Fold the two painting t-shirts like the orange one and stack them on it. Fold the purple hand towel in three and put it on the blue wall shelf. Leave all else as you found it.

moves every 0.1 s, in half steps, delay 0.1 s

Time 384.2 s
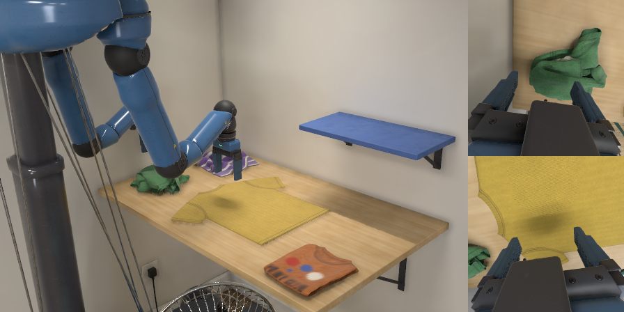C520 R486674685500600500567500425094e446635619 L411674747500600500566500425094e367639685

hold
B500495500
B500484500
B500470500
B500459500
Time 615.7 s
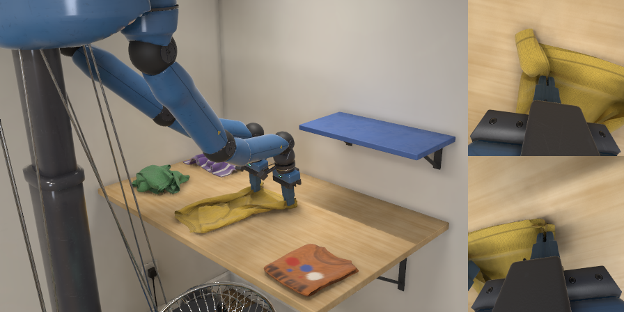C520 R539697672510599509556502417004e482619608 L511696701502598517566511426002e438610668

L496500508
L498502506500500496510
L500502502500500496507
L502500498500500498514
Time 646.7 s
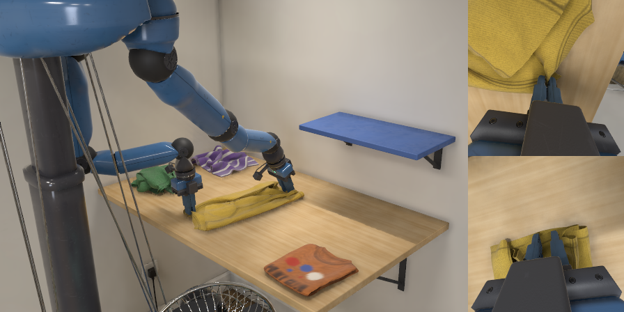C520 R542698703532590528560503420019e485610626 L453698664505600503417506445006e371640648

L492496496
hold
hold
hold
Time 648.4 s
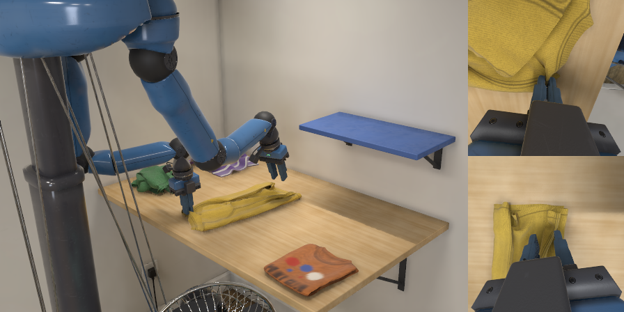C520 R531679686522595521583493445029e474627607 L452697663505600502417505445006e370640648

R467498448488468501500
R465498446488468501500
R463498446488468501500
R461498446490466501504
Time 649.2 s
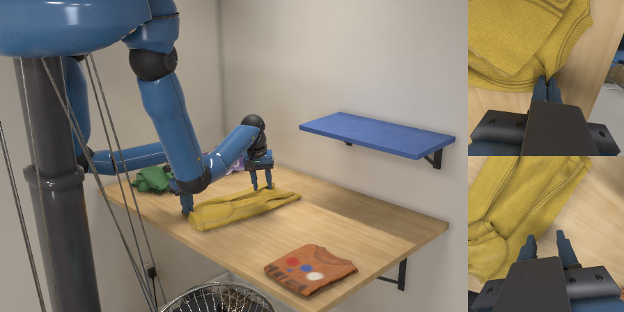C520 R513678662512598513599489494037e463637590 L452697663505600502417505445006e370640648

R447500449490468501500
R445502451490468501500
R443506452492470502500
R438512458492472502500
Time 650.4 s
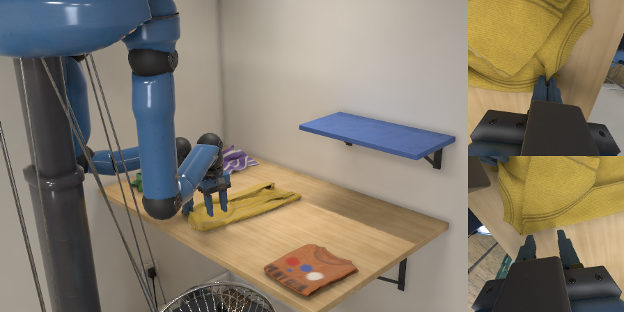C520 R475688638505600503585495552040e446640562 L452697663505600502417505445006e370640648

R476508493
R492504498
hold
hold
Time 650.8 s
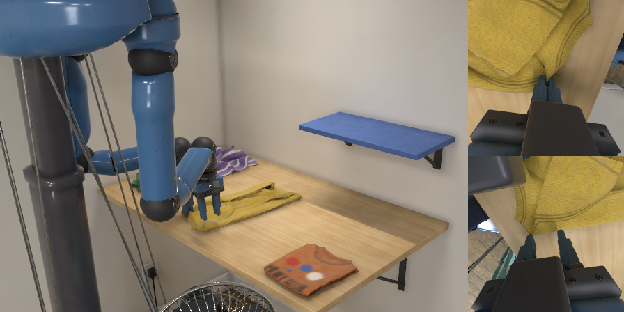C520 R472689637504600503584495555040e445640560 L452697663505600502417505445006e370640648

R496506502500498500500
R490514503500496500500
R488522503500494500500
R490526503500494500500
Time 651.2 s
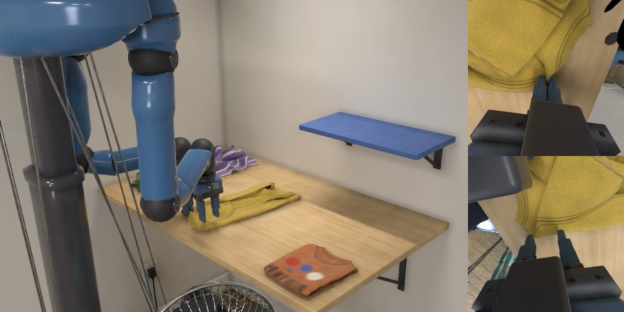C520 R470692638504600503582495557040e446640559 L452697663505600502417505445006e370640648

R494528504
R496528502
R498524500
R500520500
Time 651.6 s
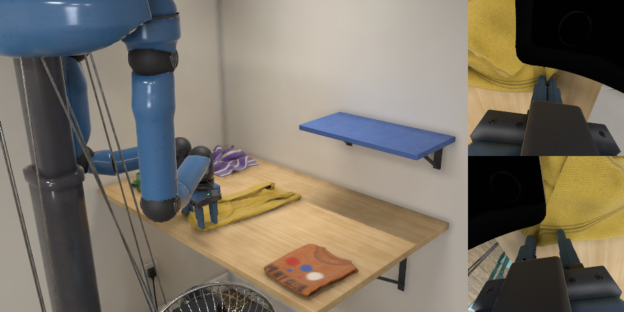C520 R469698638504600503581495558040e446640559 L452697663505600502417505445006e370640648

R500512500
hold
hold
R500504500500500500490
R500504500500500500490
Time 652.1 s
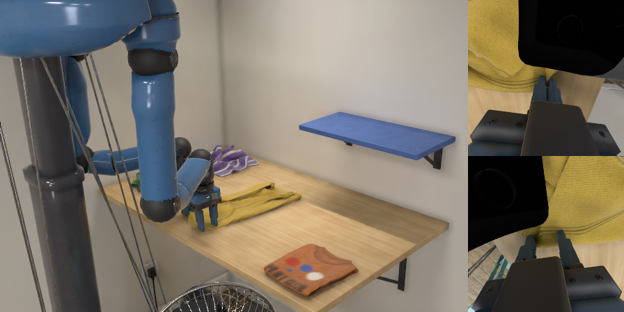C520 R469699638504600503581495558040e446640559 L452697663505600502417505445006e370640648

R500504500500500500490
R500504500500500500490
R500504500500500502495
hold
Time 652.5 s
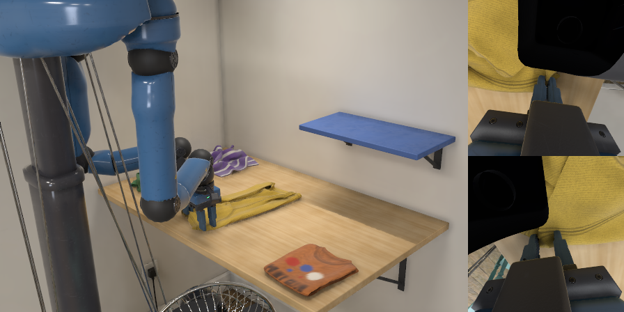C520 R469700638504600503581495558026e446640559 L452697663505600502417505445006e370640648

hold
R500504498500500500492
hold
hold
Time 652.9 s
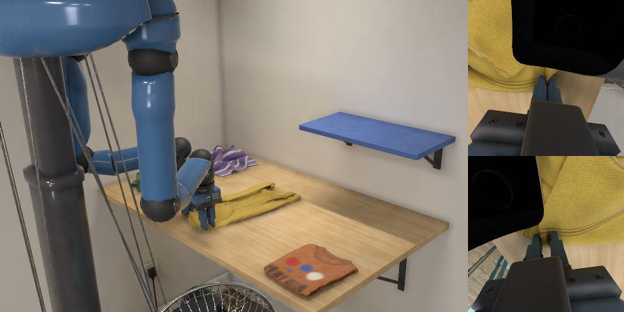C520 R469699638504600503581495558018e446640559 L452697663505600502417505445006e370640648

L500500500
R500504498498500500493
hold
hold
R498504498500500500495
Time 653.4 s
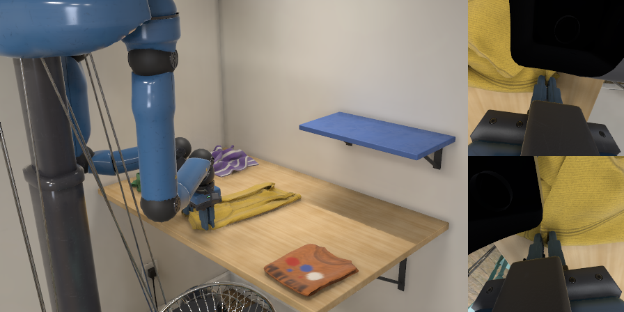C520 R470699638504600503581495558012e446640560 L452697663505600502417505445006e370640648

hold
hold
hold
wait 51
R492494494 L492498494500496500500
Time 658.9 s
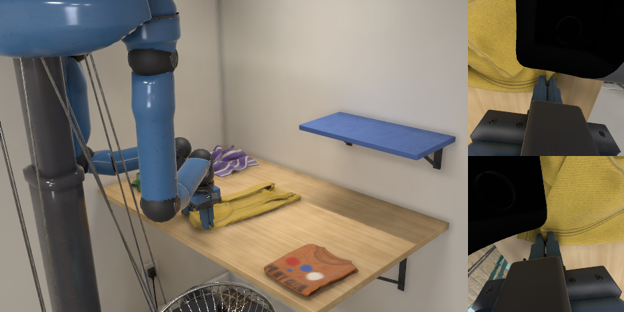C520 R469699638504600503581495558008e446640559 L452697663505600502417505445006e370640648

R485484487 L483496487500492500500
R477484483 L475496480500494500500
R469490478 L469496476
R464496474 L464498474
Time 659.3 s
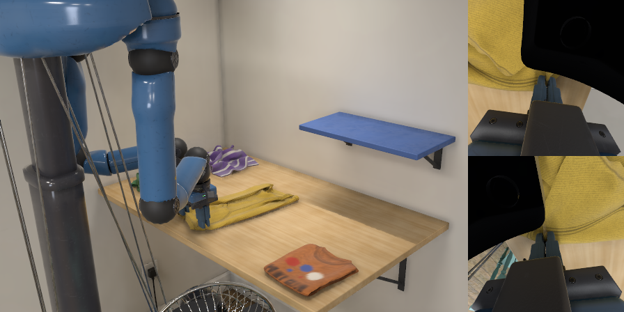C520 R466697635504600503581495558007e445640557 L448697660505600503419505442006e367640648

R460498472 L460498472
R460498472 L460498472
R460498472 L460500474
R464500474 L465500478
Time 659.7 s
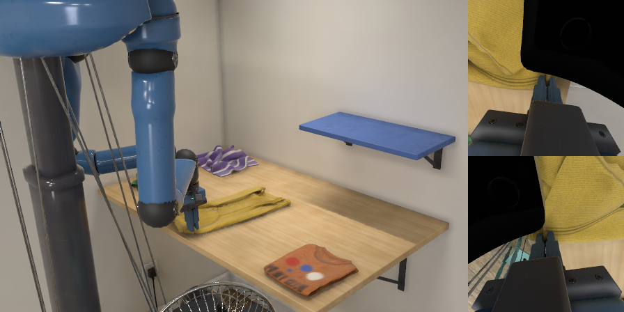C520 R456696628504600503581495558007e446638547 L438696653505600503419505442006e355638648

R469500480 L473500482
R483500487 L485500489
hold
R500500500
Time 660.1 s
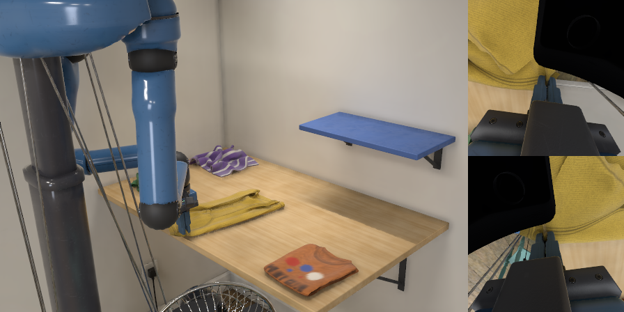C520 R452696625504600503581495558007e448637544 L434696650505600503419505442006e351637649

hold
hold
R502488502 L504490502
R506478504502502498500 L508478504502500498500
